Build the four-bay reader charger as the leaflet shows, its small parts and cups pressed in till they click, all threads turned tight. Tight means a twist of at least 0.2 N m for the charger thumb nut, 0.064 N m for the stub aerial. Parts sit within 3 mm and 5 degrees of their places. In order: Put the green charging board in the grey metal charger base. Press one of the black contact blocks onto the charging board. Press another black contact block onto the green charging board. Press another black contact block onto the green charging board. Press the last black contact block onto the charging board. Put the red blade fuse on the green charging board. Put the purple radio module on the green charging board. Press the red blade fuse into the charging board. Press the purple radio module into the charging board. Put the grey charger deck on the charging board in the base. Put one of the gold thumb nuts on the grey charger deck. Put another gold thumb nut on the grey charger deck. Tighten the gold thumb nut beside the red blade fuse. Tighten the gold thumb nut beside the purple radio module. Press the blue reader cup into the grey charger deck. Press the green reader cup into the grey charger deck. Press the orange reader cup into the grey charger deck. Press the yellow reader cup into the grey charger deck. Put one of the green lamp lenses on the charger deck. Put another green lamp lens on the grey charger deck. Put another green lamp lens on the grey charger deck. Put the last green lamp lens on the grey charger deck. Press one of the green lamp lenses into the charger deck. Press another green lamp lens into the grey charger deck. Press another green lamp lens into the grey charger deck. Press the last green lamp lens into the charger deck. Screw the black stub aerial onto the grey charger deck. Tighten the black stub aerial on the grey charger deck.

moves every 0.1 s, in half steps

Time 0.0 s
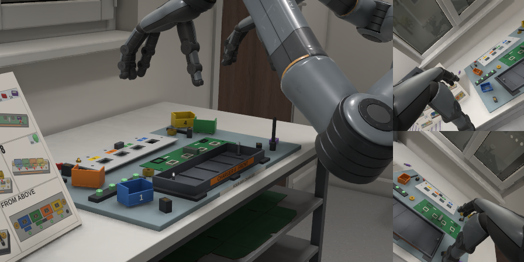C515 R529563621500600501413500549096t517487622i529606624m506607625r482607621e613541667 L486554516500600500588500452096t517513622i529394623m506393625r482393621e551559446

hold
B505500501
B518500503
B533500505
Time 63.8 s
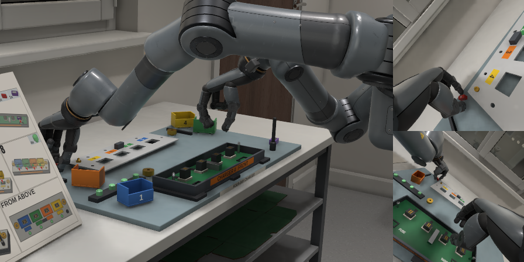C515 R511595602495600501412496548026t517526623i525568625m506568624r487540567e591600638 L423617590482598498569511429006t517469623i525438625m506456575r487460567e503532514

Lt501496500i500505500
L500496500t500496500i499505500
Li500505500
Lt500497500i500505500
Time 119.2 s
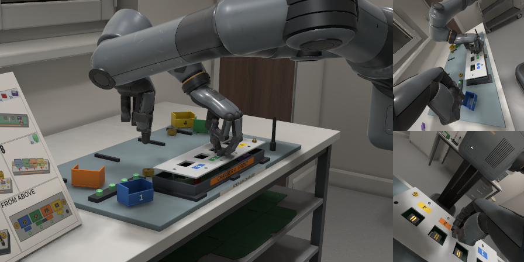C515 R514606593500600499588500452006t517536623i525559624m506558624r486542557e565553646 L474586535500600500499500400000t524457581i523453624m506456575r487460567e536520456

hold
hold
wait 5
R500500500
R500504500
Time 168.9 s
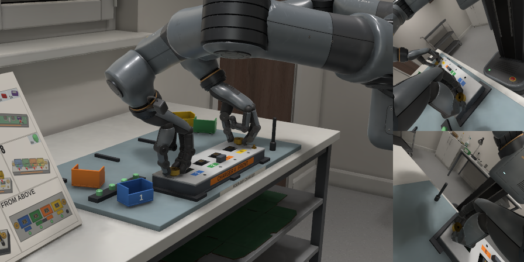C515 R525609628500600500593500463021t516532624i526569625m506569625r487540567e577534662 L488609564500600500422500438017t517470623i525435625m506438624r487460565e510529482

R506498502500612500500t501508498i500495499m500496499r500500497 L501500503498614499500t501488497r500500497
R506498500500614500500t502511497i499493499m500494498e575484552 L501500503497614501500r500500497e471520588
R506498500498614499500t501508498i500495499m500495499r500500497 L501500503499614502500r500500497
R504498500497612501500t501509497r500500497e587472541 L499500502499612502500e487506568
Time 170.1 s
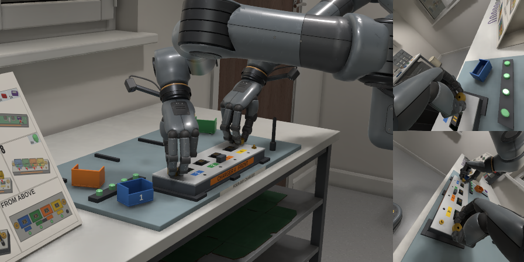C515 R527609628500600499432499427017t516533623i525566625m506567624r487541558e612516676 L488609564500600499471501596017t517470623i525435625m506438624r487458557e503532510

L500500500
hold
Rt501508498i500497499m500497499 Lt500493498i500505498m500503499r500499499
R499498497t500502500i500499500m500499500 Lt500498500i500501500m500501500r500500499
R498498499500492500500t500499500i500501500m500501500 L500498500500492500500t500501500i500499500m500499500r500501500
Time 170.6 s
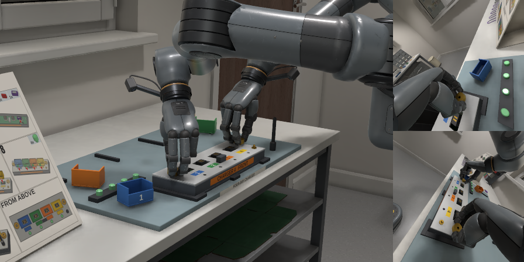C515 R527609627500600499432500426019t516531624i525566625m506567625r487542557e612517676 L488609564500600499471500596018t517470624i525434625m506437624r486458556e503532509

R499498502503470499500t500499500i500502500m500502500 L500498500500468500500t500502500i500499500m500499500r500501501
R499500502502442501500t500499500i500502500m500502500 L500500500500442500500t500502500i500498500m500498500e500500500
R497500501500416500500t500498500i500502500m500502500e454550502 L498500499500416500500t500502500i500498500m500497500
R497500501498398499500 L498500499500398500500t500502500i500498500
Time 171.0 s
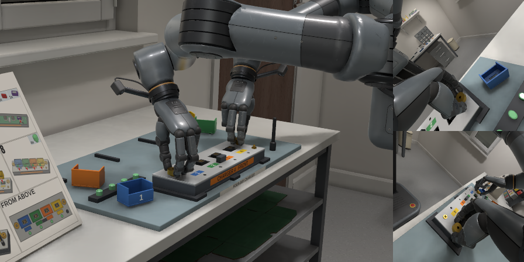C515 R526609628500600501476501403023t516530624i526569625m506570625r487542557e607524677 L488609565499600500428500569024t517473624i525432625m506434624r487458557e503532509

R496498500498390499500e416544479 L498500499500390500500t500502500i500499500m500498500r500501503
R496500499500388500500m500498500 L499500497500388500500m500498500r500501505
R496500499500386500500t500497500i500499500r500499503e409524457 L500498496502388501500t500501500r500501506e514490435
R496502499502386501500t501497500m500499500r500499505 L501500496502388501500r500500505
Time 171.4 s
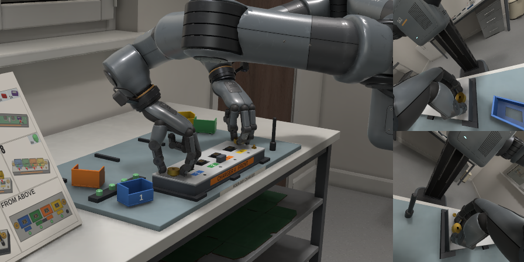C515 R525609628500600499557499418025t516528624i526569625m506568625r487541559e590532671 L488609564499600499400499492026t517474623i526431625m506432624r487460563e505532497

R496500499502386501500t501497500r500499505e425512448 L501498498502386501500r500500504e527482416
R496500499502386501500r500499505 L501498496503386499500
R496500499504388501500e449500455 L503500497503388499500e544472416
R498502499504392501500r500500503 L503500499500392500500r500500501
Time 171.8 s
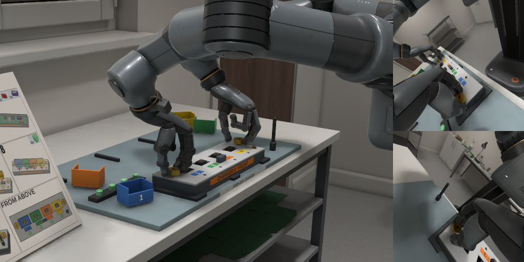C515 R525609627500600498599500489027t517526624i526570625m506569625r487540565e576535661 L488609564500600499441499419027t517475623i526431625m506432624r487460566e512527479

R500500500504410501500 L503498499502410501500
R498500499504434501500t500503500m500497500r500500502e487490484 L504500500502434501500t500497500i500504500m500503500
R497502501502466501500t500505500m500499500 L504500501502466501500t500495500i499506500m500504500
R499502502502496501500 L502502501502496501500i499506500m500504500
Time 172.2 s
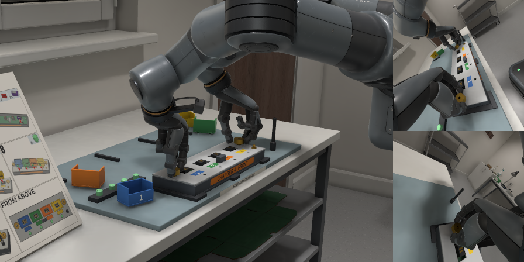C515 R525609627500600499596500528023t517529624i526569625m506568625r487540567e573533657 L489609563500600499477499403021t517472624i525435625m506435624r487460567e519524470

R499502504502528501500t500504500 L499502502500528500500t500501500m500504500
R499502504500556500500t500504500 L499502502500558500500i500501499m500504500
R500502504500584500500t500504500e516504519 L497502501500586500500t500497499i500504499m500500499e460520555
R503500503501604498500t500504500m500499500 L498502499500604500500t501491498i500506498m500501499r500500498
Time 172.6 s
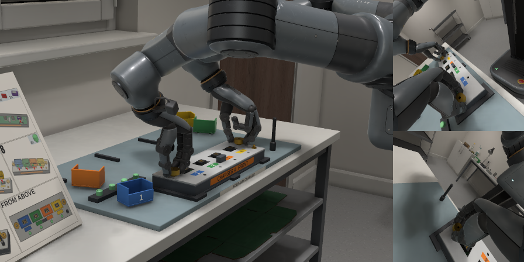C515 R525609628500600500598501480020t516532624i526569625m506569625r487540567e575534660 L488609564500600500433499426019t517472623i525436625m506437624r487460567e513527477

R503500503498612499500t501502499i500498499m500498499e543498540 L499500502500612500500t501487497i499508498m500503498r500500497e456524584
R506500502498614499500t502507498i500495499m500496499r500500498 L499500502500614500500t501487497i499509498m500505499r500500497
R506498502498614499500t502512496i499493499m500493498r500500497e569488549 L499500502497612501500r500500497e469518587
R504498500498614499500t502512496r500500497 L499500502497612501500r500500497
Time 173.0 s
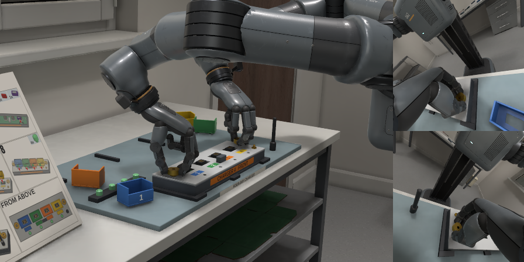C515 R525609628500600500549500413017t517533623i525567625m506567625r487540565e587533669 L488609564500600500400500501017t517471623i525436625m506438624r487460563e505532495

R504498500500614500500t502512496m500494498r500500497e586472543 L499500502499614502500i499509497m500504498r500500497e486506572
R505498498500612500500r500500497 L499502502499614502500r500500497
R505498498498608499500r500500497e579462523 L501502503499608502500
R503500497498602499500r500500497 L501500503499602502500t500488497r500499497
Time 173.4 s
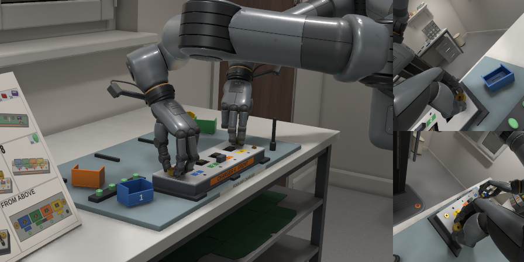C515 R526609628501600500467501406017t517533623i525567625m506567624r487540561e605526676 L488609564501600499434501575017t517470623i525436625m506438624r487459559e503533507

R503500497500586500500e549448499 L499502502499588502500e500492517
R501498496499568502500t501510498m500496499r500500498 L499500502501570503500t500491498i499508498m500503499
R501498496499540502500t501504499i500498500m500498500r500500501 L501500503501542503500t500497499i500503499m500501499r500500501
R501496498500510500500t501500500i500501500m500501500 L501500503501512503500t501501500i500499500m500500499r500501502
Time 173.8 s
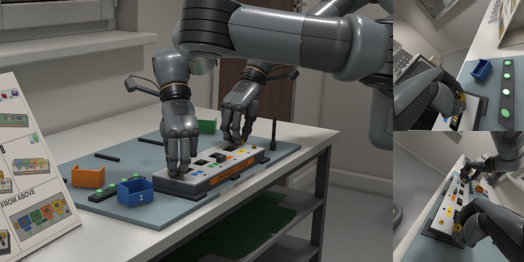C515 R527609627500600499432500427019t516532624i525566625m506567625r487540560e612517676 L488609564500600499471501596018t517471623i525435625m506437624r487459558e503532509

R498498499502478501500t501500500i500502500m500501500 L499500502499478502500t500501500i500499500m500499500
R497500501502450501500t501499500i500503500m500502500 L499498502500450500500t500502500i500499500m500499500
R497500501500422500500t500499500i500503500m500503500e460548504 L500500500502424501500t500503500i500498500m500498500e499504491
R497500501500402500500t500499499i500501500 L498500499501402503500i500498500m500497500
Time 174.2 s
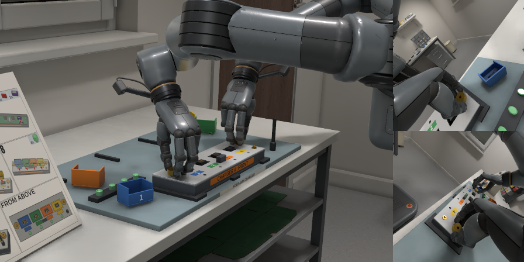C515 R526609628500600500469500405024t517530624i526570625m506570625r487540560e608523677 L489609565499600500433500574023t517474623i525432625m506435624r487460559e503533509

R496498500498390499500t500499499m500500499e421546483 L496500499500392500500m500498500e504500467
R496500500498386499500t500497500i500499500m500498500r500500501 L497500497501388498500m500498500r500500502
R496500499500384500500t500496500m500498500r500500503e409530459 L499498497500386500500i500500499r500500505e511492436
R496500499502384501500r500500504 L501498496500386500500m500499501r500500505
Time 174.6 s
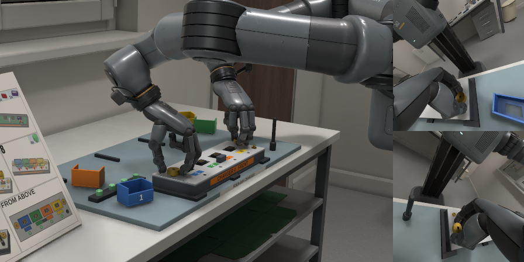C515 R525609628499600499551500414026t517527623i526569625m506569625r487540563e591532671 L488609564500600499400500498026t517474623i525432625m506433624r487460563e504533499

R496498499502386501500t500498500r500500504e421514449 L501500496502388501500m500499501r500500504e524482419
R496500499503386499500 L501500496502388501500
R496500499503386499500e444502451 L501498498502386501500r500500502
R499500497502388501500 L501500498502388501500
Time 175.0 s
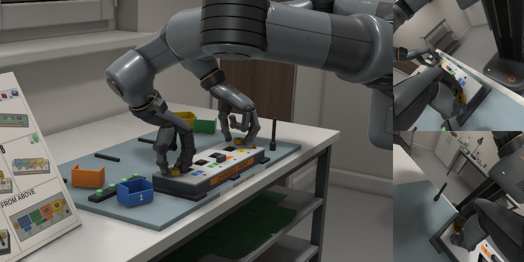C515 R525609628500600499598500482027t517526623i526570625m506568625r487540566e577535661 L488609564500600499436499423026t517474623i525432624m506432625r487460566e511528481

R499500497502402501500 L503500499502404501500e545470438
R499500497502424501500t500501501i500499500r500500501 L504498500502426501500t500499500i500501500m500502500
R500500500503456499500t500504501e493494491 L504500501502458501500t500495500i500504500m500505500
R499502502t500505500 Lm500505500
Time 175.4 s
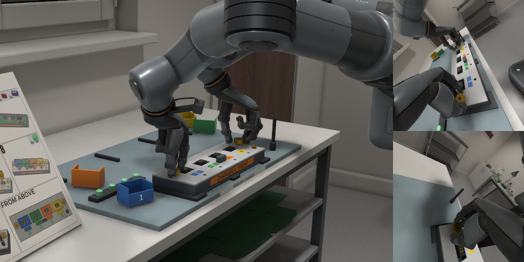C515 R525609627500600500596500529024t517528624i526569625m506569625r487540566e573534658 L488609564500600500477500403022t517473624i525434624m506435625r487460567e519523471

R499502502500520500500t500506500 L500502500500520500500t499499500i500504500m500505500
R499502502500548500500t500506500e506504507 L500502500500548500500t500501500i500504500m500505500
R500502504500576500500t500505500 L499502502499576502500t500498499i500501500m500501499
R503500503500600500500t500501499i500498499e528500528 L499502502499600502500t501491498i500502499m500502498r500500498
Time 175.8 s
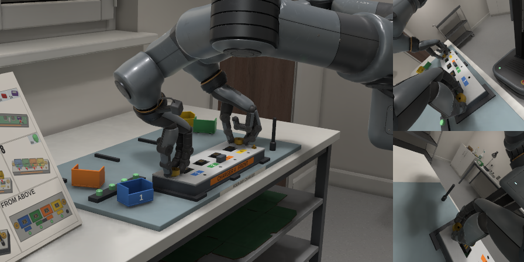C515 R525609628500600500599500486020t516532624i526569625m506569625r487540567e574535659 L488610564499600500438499421019t517472623i525436625m506438624r487460567e514526476

R503500503498610499500t501505498i500496499m500496499r500500499 L499502502498610499500t501486497i500504499m500503498r500500497
R503498503498614499500t502510496i499493498m500495498r500500497e551494545 L499500502498614499500i500505498m500504498r500500497e458526589
R506498502499616497500t503514496i499493499m500494498 L499500502498614499500i500506498m500505498r500500497
R506498502498614499500r500500497e576482548 L501500503500614500500r500500497e475512584
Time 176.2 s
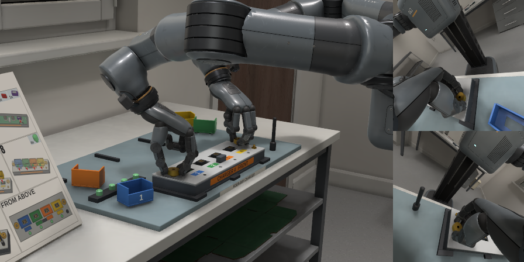C515 R525610628500600500554500416018t516533623i525568625m506566624r487540564e585534668 L488610564500600500400500495017t518470623i525435624m506438624r487460562e506532493

R506498500500614500500r500500497 L501500503500614500500t500488497r500500497
R507498498500614500500i499493498m500496499r500500497e590468538 L501500503499614502500r500500497e489504564
R506498496498610499500r500500497 L501500503499610502500
R506498496500606500500e575454516 L502500501499606502500r500499497e497496535
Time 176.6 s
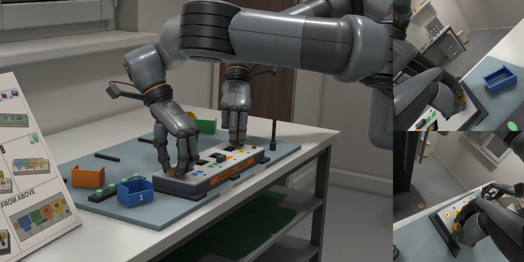C515 R526610628501600501473501404017t516533623i525567625m506566624r487540560e603527676 L488610564501600500430501571017t518470623i525435624m506438624r487460559e503534507

R504498495500594500500r500501497 L502500501499594502500
R504498495499576502500 L501500503499576502500
R502498494497548501500e520460493 L501502503499548502500t499489497r500499499
R502498494497520501500r500501499 L500500500501520503500
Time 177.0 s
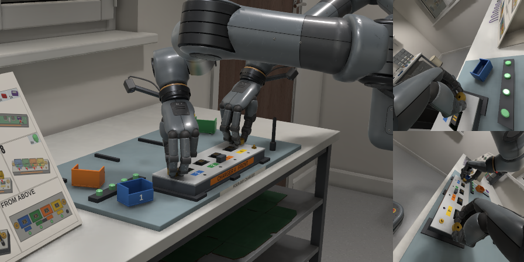C515 R526609628501600500432500427018t516533624i525567624m506566624r487541557e612518676 L488610564501600499470501596017t518469623i525435624m506438624r487458557e503533510

R501498496499504502500
hold
Rt503513496r500501499 Lt500491498m500505499r500499500
Rt501506498i500497499m500498499 Lt500496499i500503499m500502499
Rt500499500i500501500m500501500r500499500 Lt501500500i500499500m500500499r500501500
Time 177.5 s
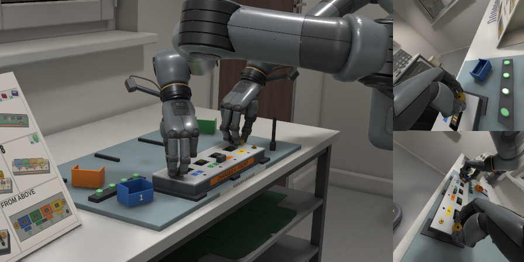C515 R526609628500600500431500427019t516532624i525568624m506566624r486543556e612517676 L488609564500600499471500596018t517470623i525434624m506437624r486457557e503533509

R500496496r500499501 Lt500501500m500499500r500501500
Rt500499500i500502500m500502500 Lt500502500i500499500m500499500
R501498498t501499500i500503500m500503500 L500500500t500502500i500498500m500498500
Rt501499500 Lt500502500i500497500m500497500
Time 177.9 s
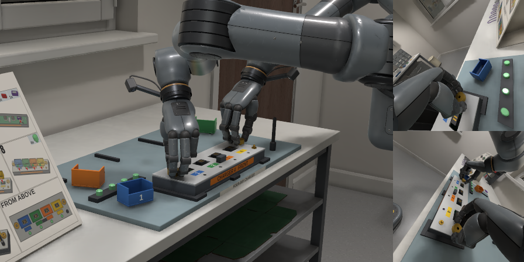C515 R526609627500600499432500427024t516529624i526570624m506569624r487542557e612517676 L488610565500600500471500596022t517472624i525432624m506435624r487458557e503533509

Ri500501500m500501500
Ri500498500m500498500 Li500499500
R499500502500484500500i500497500 L500498500500484500500t500502500i500502500m500499500r500501504
R499500502502458501500 L500498500500458500500i500502500m500499500r500502506e500500500
R499502502500430500500t500497500r500499503 L500500500500432500500t499502500i500501500r500501507
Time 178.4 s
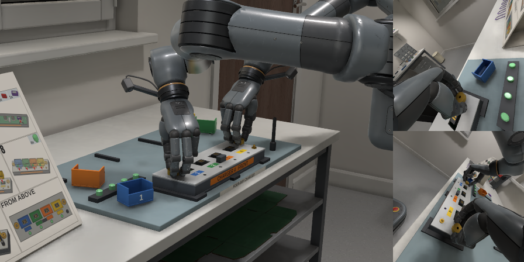C515 R526609628500600500443500418023t516529624i525568624m506568624r487542557e611520677 L489609565500600500457500590026t517474624i525432624m506432624r487459560e503533509

R497500501500408500500r500499504e445552499 L498502499500408500500r500500505e501502485
R496500500500394500500t500497500 L498502499500394500500r500500503
R496500499500388500500e414540474 L499498497500390500500r500500502e505496457
R496500499500388500500 L500498496501388498500
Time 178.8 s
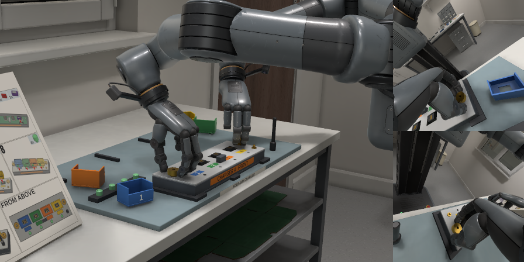C515 R526609628500600500516500401026t516525624i525568625m506568624r487541561e597531674 L488610564499600499407500536027t517475624i525432625m506432624r487460565e503533503

R496498500500386500500e412522454 L499498497503386499500
R496502500502386501500 L501500498502386501500
R496502499502388501500e430508448 L503498499502388501500e532474416
R498502499502388501500 L503498497502388501500r500500501
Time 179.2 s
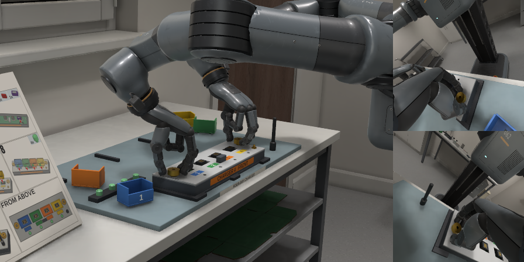C515 R525609627500600498585499447027t516525624i525568625m506568624r487541561e580535664 L488610564499600499412499453027t517475624i525432625m506432624r487460566e508530487

R497500501504386501500e452498456 L503498499502386501500
R496500499504398501500 L503500499503398499500
R496500499503418503500 L503498499502420501500
R498502499501446503500 L504502501502448501500
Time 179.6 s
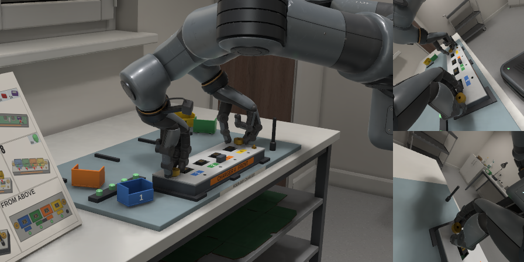C515 R524609627500600499598500519027t516525624i526569625m506568624r487541561e573535658 L488609563500600499467499405027t517475624i525432625m506432624r487460567e517525472

R499506502502476501500 L503506503502478501500
R499508502
Ri500498500m500501500e499494497 L500506500500500500500
hold
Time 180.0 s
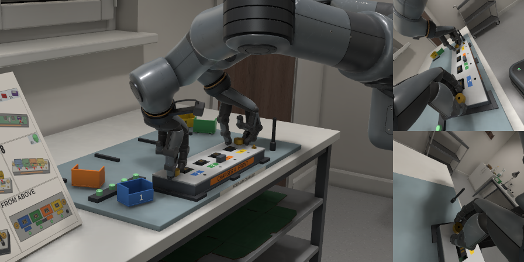C515 R525610627500600500596500529027t516525624i525569625m506568624r487541561e573534657 L488610564500600500477500403027t517475624i525432624m506432624r487460567e518524471

hold
R497504501
Rm500499500
Rt501500499
hold
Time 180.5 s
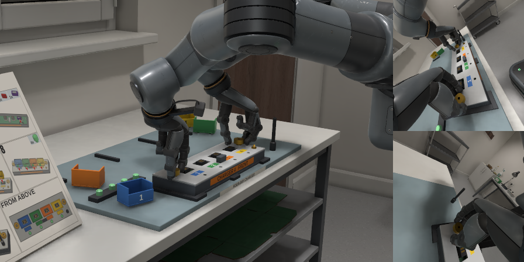C515 R524610627500600500596500529027t516525624i525568625m506569625r487541561e573534657 L489610564500600500477500403027t517475624i525432624m506432624r487460567e518524471

R500502500t501505500m500501500r500499506 L500500500t500495500i500504500m500504500
R500498500t501504501 L500498500
R498496499r500500504 L499498502t501500500i500504500m500504500
R498498499t500505500 Lt500501500i500504500m500504500
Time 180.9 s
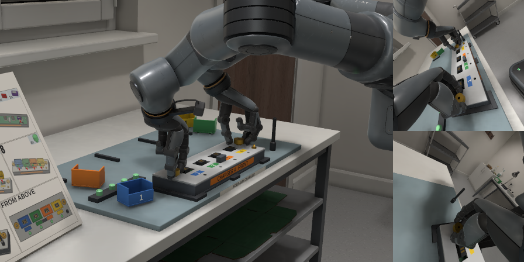C515 R524610627500600500596500529024t517529624i525568625m506570625r487540567e573534657 L489610564500600499477499403021t517473624i525435624m506436624r487460567e519524470

R500500500500510500500t500505498i500497499m500497499 L499500502500510500500t501492498i500502499m500502499
R500500500500526500500t501516494i499490497m500491497r500500498 L500500500500526500500t502474492i499509497m500509496r500500497
R499500502500546500500t503528487i499483495m500485494r500500497 L498500499500546500500t504461483i499517493m500515492e479506528
R501498503500562500500t504528487i499482494m500485494r500500497 L499498502500562500500t505459480i498520492m500517491r500500497
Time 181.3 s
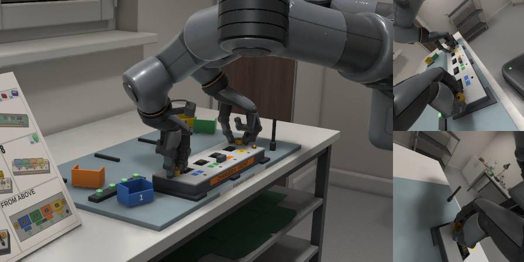C515 R524610627500600500599500510016t517535622i525567624m506567624r487540565e573535658 L488610564500600499459499409016t517470623i525437624m506439623r487460565e516525473

R501498503500572500500t504527488r500500497e517498517 L499498504500572500500t505461481i498521492r500500497
R502498501500576500500t503523490i499485495m500488495r500500497 L499498504500576500500r500500497
R502498501500576500500r500500497 L500498504500578500500m500517492r500500497
R502498501498576499500t504527488i499483495m500486495r500500497e536496530 L500498504500576500500r500500497e470516562
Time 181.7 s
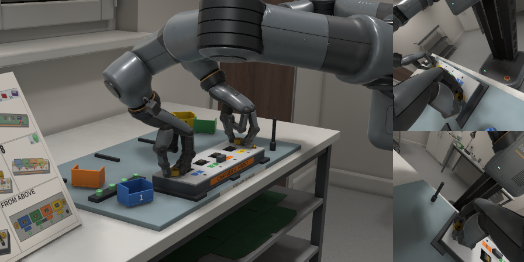C515 R525610628500600501590500456015t517535622i525567624m506567623r487540561e578535663 L488610564500600499417500444015t518469623i525437624m506439623r487460561e509530484

R503498499498576499500t505531485i498481494m500484494r500500497 L500498504500576500500t504464483i498520492m500515493
R503498499500576500500t505534482i498479492m500483492 L500498504500578500500t503466484i499518493m500514493r500499497
R503496499499574502500r500501498e551488534 L500498504500578500500t502468486m500513494e484506560
R503496497499574502500 L500498504499576502500t502469487i499517494
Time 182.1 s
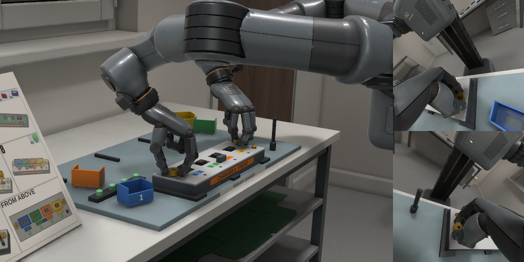C515 R525610628500600500551500414015t517535622i525566624m506566623r487541558e588534670 L488610564500600499400500498015t518469623i525437624m506439623r487459557e505533497

R503496497500576500500m500484493r500501499e560478529 L500500504499576502500t502470488m500512494r500499499
R501496496498576499500 L500500504500578500500t501471488i499516494
R501496496500574500500r500502499 L500500504502578501500r500499499
R501496496499574502500e558470516 L500500504502576501500t501472489e495498530
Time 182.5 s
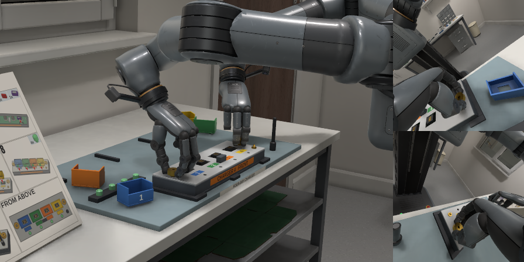C515 R526610628501600500496500400015t517534622i525566624m506566623r487542557e601530676 L488610564500600499415500553015t518469623i525436624m506439624r486458556e503534505

R501498496499576502500 L500500504500576500500t501471488i499517494m500513494
R500498496500576500500 L501500503500578500500t501469487i499519493m500514493
R500498496500568500500e533456497 L501500503502570501500e502490511
R500498496501552503500 L501500503502554501500
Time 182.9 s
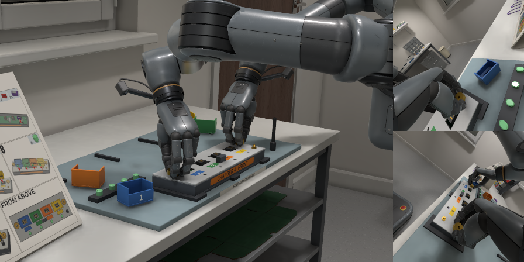C515 R527610628501600500444500417015t516534622i525565624m506566623r486543556e611521677 L488610564500600499456501590015t518469623i525436624m506439624r486457556e503533509

R500496496501534503500 L501500503500536500500
L501500503500518500500
hold
hold
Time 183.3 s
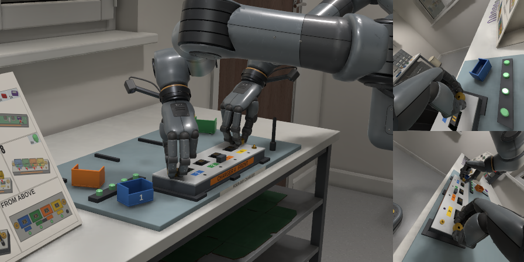C515 R527610628500600499431500427015t516534622i525565624m506566623r486543556e612517676 L488610564500600499471501596015t518468623i525436624m506439624r486457556e503533509

Rt503519493i499490497m500492497 L501498503t500484495i499510497m500508497
R496496499502496501500t500501500i500500501m500499500 L501498503499496502500t500499500i500501500m500501500
R497494501502474501500t500499500i500501500m500501500 L499496502499474502500t500501500i500499500m500499500
R497494501502446501500t500500499i500501500m500502500 L499496502502448501500t500501500i500499500m500499500
